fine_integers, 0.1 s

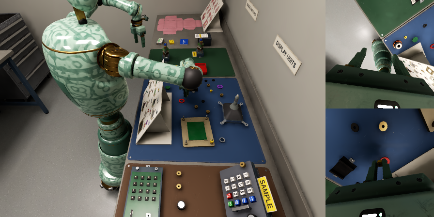R 420 -298 61, 0 0 -100, -95 -31 -1, 15. L 402 122 266, 0 1 -100, -5 -100 -1, 73. Base. Camera -249 -892 848, 43 55 -71, 75 -66 -5
41953,-29786,6080,-25410,18390,-31,1510,40209,12237,26584,-31348,862,32,7338,0,0,0

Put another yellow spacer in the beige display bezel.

39669,-33863,7126,-25441,18417,-25,1021,40800,8370,23334,-31403,1245,-69,5835,15,15,0
